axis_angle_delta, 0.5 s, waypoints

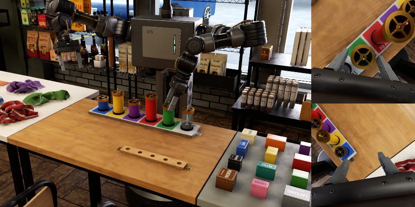R 524 -294 245, 20 31 -93, 84 -54 0, 73. L 477 172 111, 18 -33 -93, -88 -48 0, 73. Base. Camera 1736 604 669, -86 -34 -38, -37 93 1

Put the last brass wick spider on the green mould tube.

left position: 0.4 0.8 4.6; rotation: -0.09 0.09 0.99 0.6
base: 0.0 0.0 0.0
